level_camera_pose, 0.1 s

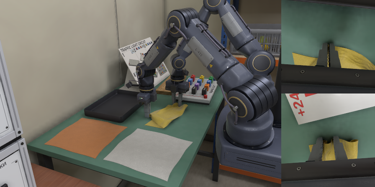R 164 536 1198, -1 100 0, 84 1 -54, 22. L 9 537 1084, 0 100 0, 44 0 90, 3. Base. Camera 550, -2 37 93, 100 4 0
R541634549499600500584501446022 L502634521500600500544500590003 B500500500

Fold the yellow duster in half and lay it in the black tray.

R542635549500600500584500446012 L503635522500600500544500590005
